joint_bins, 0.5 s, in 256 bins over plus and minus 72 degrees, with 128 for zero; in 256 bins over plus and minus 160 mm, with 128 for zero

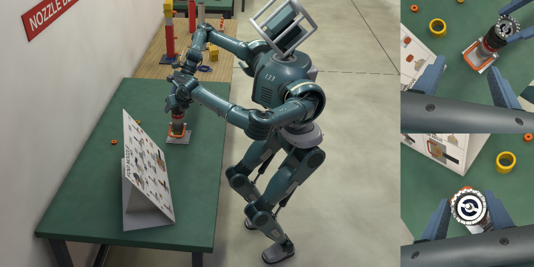R joints 107 55 -97 123 -101 57 38, 478 -127 219, 52 37 -77, 58 -81 0, 49. L joints 103 32 -89 90 -66 59 -20, 519 4 261, 16 -63 -76, -97 -25 1, 62. Torso joints 342. Base. Camera 804 1318 1114, -23 -77 -59, -96 30 -1

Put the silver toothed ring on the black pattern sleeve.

126 128 127 129 125 126 129 90 128 128 128 128 128 128 128 143 128 128 128 128
